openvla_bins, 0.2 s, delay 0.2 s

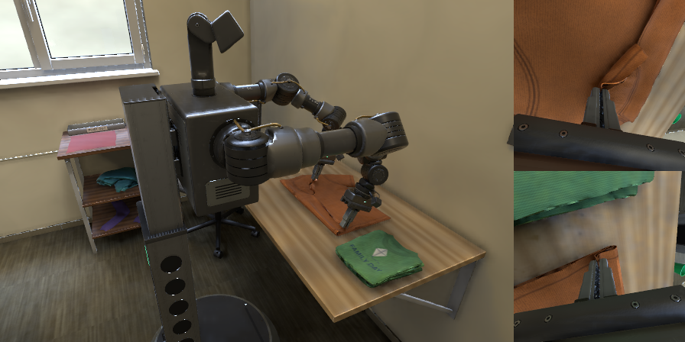R 310 188 1146, -42 88 23, -81 -25 -53, 3. L 256 26 1432, -28 91 31, -87 -11 -48, 2. Base. Camera 723, -1 -89 -45

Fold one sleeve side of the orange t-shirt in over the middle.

128 129 129 127 127 130 0 128 132 131 128 127 130 8 128 128 128
